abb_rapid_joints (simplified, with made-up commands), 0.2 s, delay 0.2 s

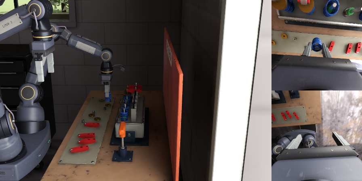R joints -114 15 -117 71 -8 114 -7, 309 -275 437, 0 0 -100, 0 -100 0, 110. L joints 4 17 -6 94 -19 67 -3, 446 333 153, 0 0 -100, 0 -100 0, 35. Torso joints 587. Base. Camera 672 -1368 738, -4 95 -32, 100 4 -1
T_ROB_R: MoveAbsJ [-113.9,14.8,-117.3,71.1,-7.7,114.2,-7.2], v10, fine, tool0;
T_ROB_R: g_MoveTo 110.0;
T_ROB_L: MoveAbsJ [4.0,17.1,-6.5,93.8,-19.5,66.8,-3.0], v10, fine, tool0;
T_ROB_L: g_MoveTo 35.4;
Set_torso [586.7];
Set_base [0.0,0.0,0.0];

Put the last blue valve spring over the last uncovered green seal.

T_ROB_R: MoveAbsJ [-114.0,14.8,-117.5,71.2,-7.6,114.2,-7.3], v10, fine, tool0;
T_ROB_L: MoveAbsJ [-2.4,23.2,-3.9,79.6,-18.9,77.7,2.7], v300, fine, tool0;
T_ROB_L: g_MoveTo 25.4;
Set_base [-0.1,0.0,0.0];
